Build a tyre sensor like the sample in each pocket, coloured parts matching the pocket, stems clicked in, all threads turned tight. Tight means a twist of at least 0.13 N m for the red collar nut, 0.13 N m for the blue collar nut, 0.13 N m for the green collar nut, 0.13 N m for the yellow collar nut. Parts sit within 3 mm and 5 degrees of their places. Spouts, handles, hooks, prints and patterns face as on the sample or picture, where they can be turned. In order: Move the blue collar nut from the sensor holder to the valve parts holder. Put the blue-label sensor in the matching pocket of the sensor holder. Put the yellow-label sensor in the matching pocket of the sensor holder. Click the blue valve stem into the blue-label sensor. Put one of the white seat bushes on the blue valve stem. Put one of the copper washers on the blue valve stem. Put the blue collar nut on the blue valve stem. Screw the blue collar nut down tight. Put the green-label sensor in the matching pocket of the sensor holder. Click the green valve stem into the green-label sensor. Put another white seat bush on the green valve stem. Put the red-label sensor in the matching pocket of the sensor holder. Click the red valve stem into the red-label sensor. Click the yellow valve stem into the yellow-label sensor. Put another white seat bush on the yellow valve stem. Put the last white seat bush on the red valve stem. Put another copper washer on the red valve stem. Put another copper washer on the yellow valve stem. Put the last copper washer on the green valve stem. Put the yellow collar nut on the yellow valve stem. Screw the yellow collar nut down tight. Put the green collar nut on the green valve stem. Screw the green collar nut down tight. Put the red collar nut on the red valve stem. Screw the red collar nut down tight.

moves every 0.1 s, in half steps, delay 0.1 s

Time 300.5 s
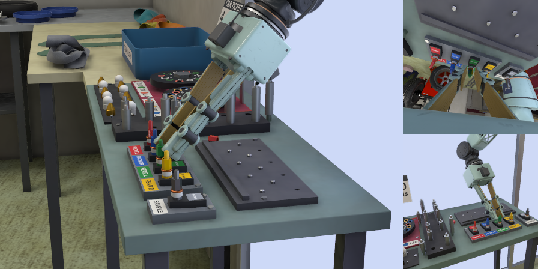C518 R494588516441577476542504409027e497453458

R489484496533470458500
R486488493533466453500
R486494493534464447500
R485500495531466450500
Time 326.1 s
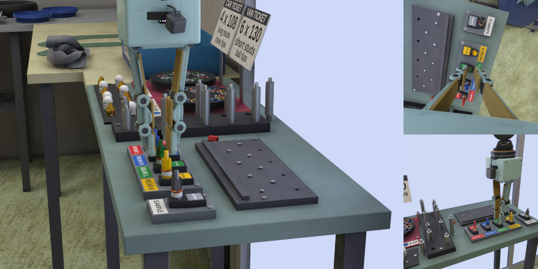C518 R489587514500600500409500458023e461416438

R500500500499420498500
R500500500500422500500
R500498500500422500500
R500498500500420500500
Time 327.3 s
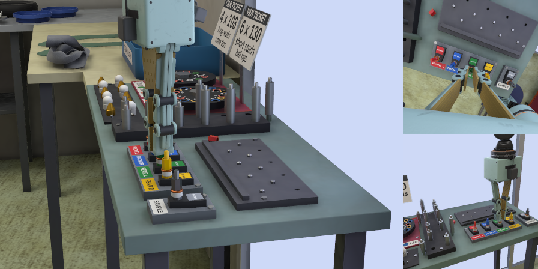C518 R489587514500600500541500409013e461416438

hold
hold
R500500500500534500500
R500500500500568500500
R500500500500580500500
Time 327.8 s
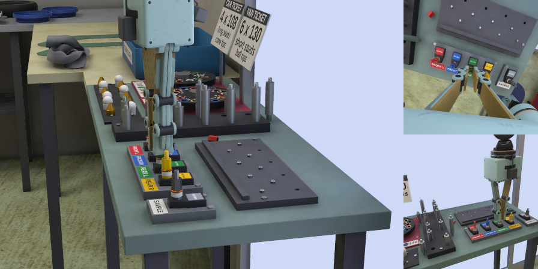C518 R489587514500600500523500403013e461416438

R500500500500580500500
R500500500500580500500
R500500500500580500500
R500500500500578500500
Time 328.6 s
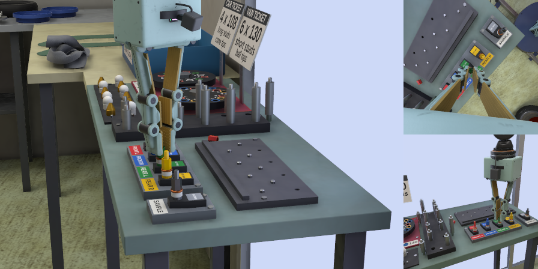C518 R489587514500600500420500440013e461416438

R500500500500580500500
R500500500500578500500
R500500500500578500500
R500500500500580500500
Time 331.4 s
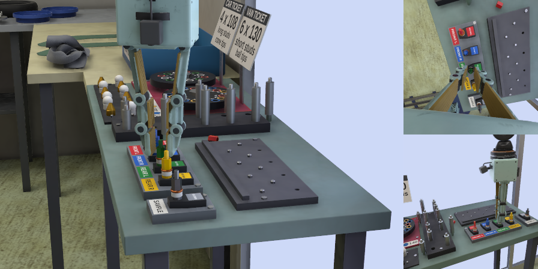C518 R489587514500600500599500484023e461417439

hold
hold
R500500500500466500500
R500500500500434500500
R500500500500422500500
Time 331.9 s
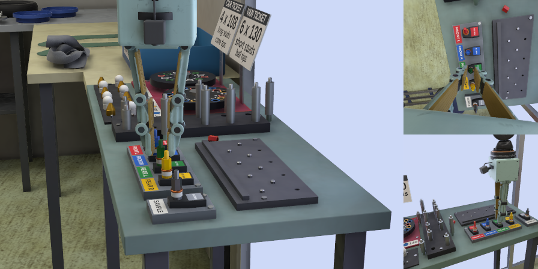C518 R489587514500600500600500502023e461417439

R500500500500422500500
R500500500500422500500
R500500500500422500500
R500500500500424500500
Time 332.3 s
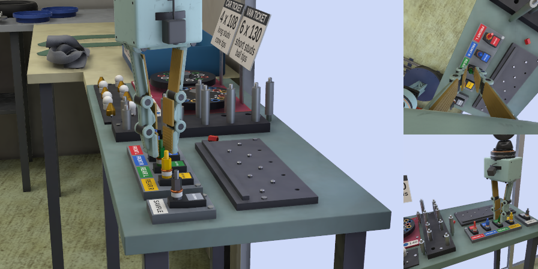C518 R489587514500600500581500559023e461417439

R500500500500424500500
R500500500500422500500
R500500500500422500500
R500498500500422500500
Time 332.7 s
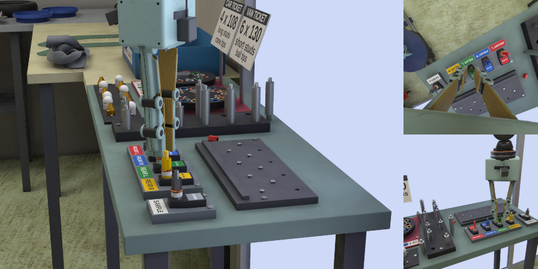C518 R489587514500600500533500594023e461417439

R500498500500422500500
R500500500500424500500
R500502500500428500485
R500500500500452500500
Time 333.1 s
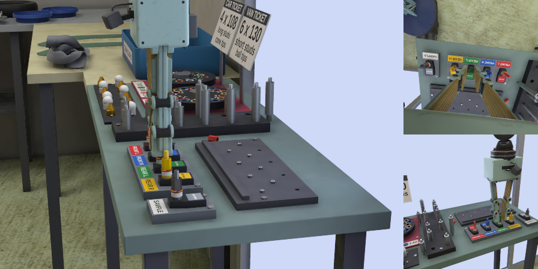C518 R489587514500600500468500595023e461416439

R500500500500480500500
hold
R500500500
hold
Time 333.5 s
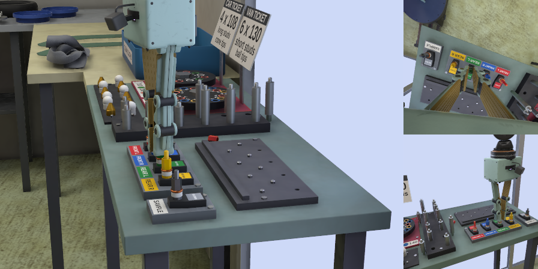C518 R489587514500600500460500592013e461416438

hold
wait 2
R500500500500534500500
R500500500500568500500
R500502500500580500500
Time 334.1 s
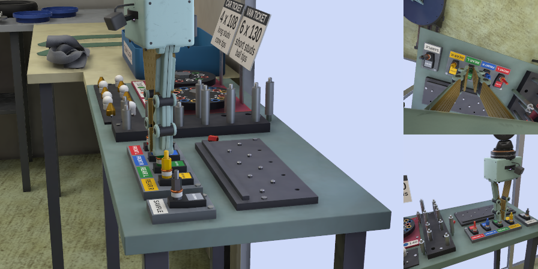C518 R489587514500600500477500597013e461416439

R500502500500578500500
R500502500500564500500
R500502500500550500500
R502502499500546500500
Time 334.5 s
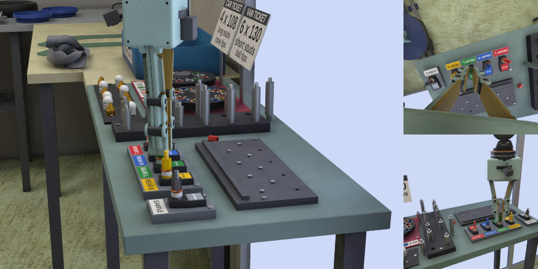C518 R489587515500600500526500597013e461417439

R502502499500546500500
R502504499499546498500
R500504500499542498500
R502504499500526500500
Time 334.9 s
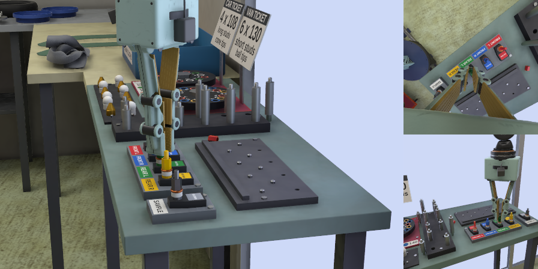C518 R489587515500600500560500580013e461417439

R502504499500510500500
hold
hold
hold
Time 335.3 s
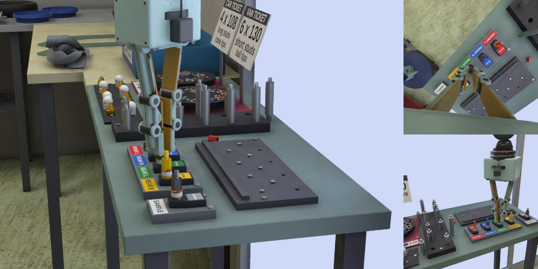C518 R489587515500600500566500575013e461417439

R500500500
hold
hold
hold
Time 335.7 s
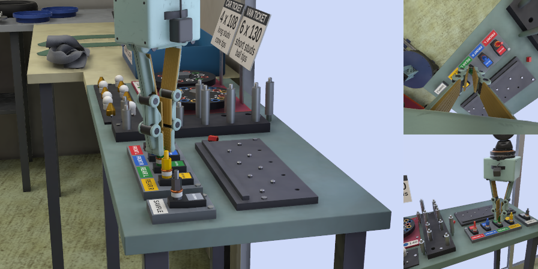C518 R489587515500600500566500575013e461417439

R500500500500500500511
hold
hold
hold
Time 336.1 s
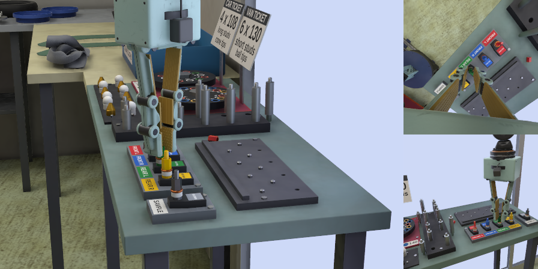C518 R489587515500600500566500575024e461417439

hold
R502496499
R502488499
R502476499
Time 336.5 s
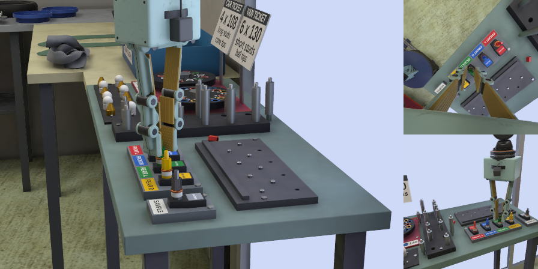C518 R489586514500600500566500575024e461416438

R500468500
R501466504
R504468510
R512480529500496500500
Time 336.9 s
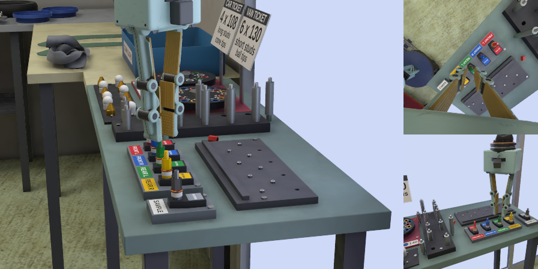C518 R489579515500600500566500575024e459413435

R520494551500492500497
R531510576500490500500
R540518595500488500500
R545526607500486500500
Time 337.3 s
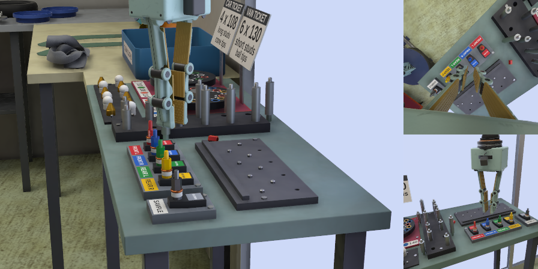C518 R496579531500600499560501580021e464422444

R547534613502484499500
R547538610504484499500
R544540605504484499500
R536536588506488498500
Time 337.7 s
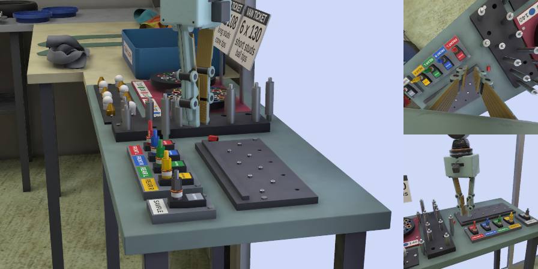C518 R506587555499600497550503586021e471442462

R528532569506492498500
R518522542506494498500
R508516522506496498500
R504506507
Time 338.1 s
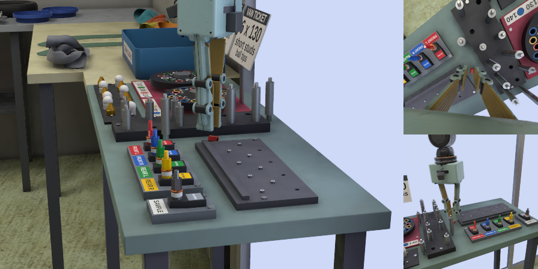C518 R510592565499600498546503589021e473452468

hold
R500500500
hold
hold
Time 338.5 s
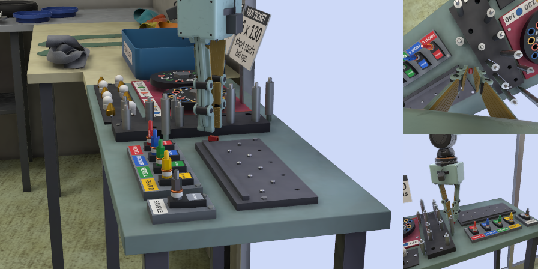C518 R510592565500600500546500589021e473452468

R500504500
R500508500
R500516500500502500500
R500520500
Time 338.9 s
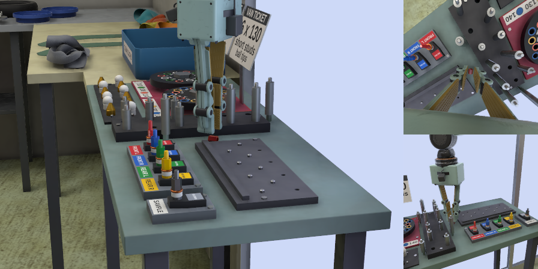C518 R510594565500600500547500589021e474452469

R500520500
R502518499
R500516500502500499500
R500512500
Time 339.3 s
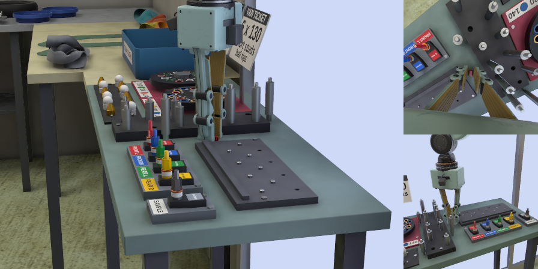C518 R510598565500600500547500588021e474454470

hold
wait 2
R500500500500500500489
hold
hold
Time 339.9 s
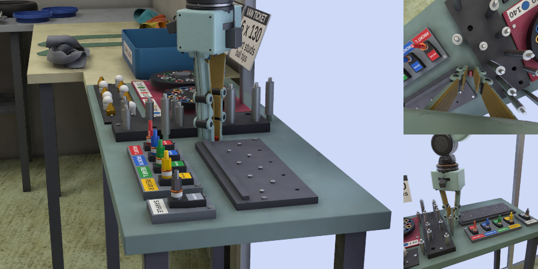C518 R510599565501600500547499588021e474454470

hold
hold
hold
hold
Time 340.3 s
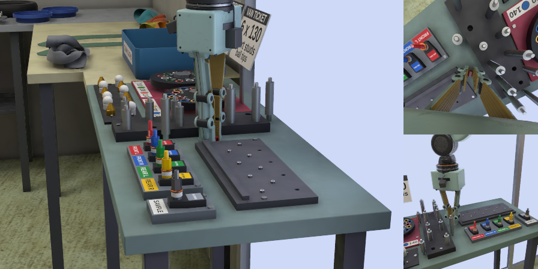C518 R510599565501600500547499588014e474454470

hold
R500492500
R500480500
R500464500
R500452500500498500500
R493442498497492497500
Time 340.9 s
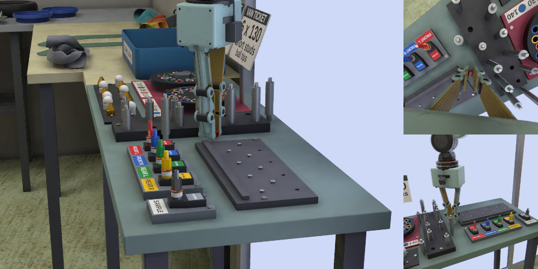C518 R510593565501600501547499588014e473450468

R483438493493484492500
R470438484490466485500
R456444474484450479500
R444456469475438474500
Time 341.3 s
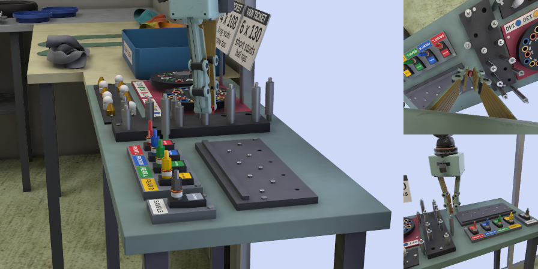C518 R507581563506600498533500594014e468444465

R437470467467428471500
R439486466461424470500
R441498466455426473500
R446504468449428475500
